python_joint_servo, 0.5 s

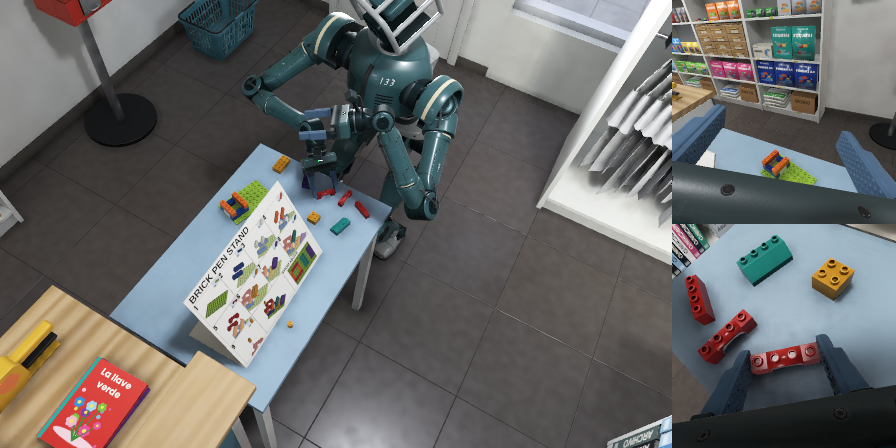R joints 53 29 -76 123 -140 61 28, 384 62 21, 34 63 -70, 88 -48 0, 62. L joints 62 28 -26 129 -122 74 6, 446 32 363, 63 -75 -20, -77 -56 -31, 110. Torso joints 282. Base. Camera 1188 724 1447, -43 -33 -84, -66 75 5
right.servo_j([0.925, 0.503, -1.319, 2.142, -2.444, 1.071, 0.487])
right.gripper.move(0.062)
left.servo_j([1.083, 0.485, -0.459, 2.256, -2.130, 1.295, 0.113])
left.gripper.move(0.110)
torso.move(0.282)
base.move(0.000, 0.000, 0.000)

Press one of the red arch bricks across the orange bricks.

right.servo_j([1.051, 0.629, -1.233, 2.040, -2.054, 0.971, 0.164])
right.gripper.move(0.052)
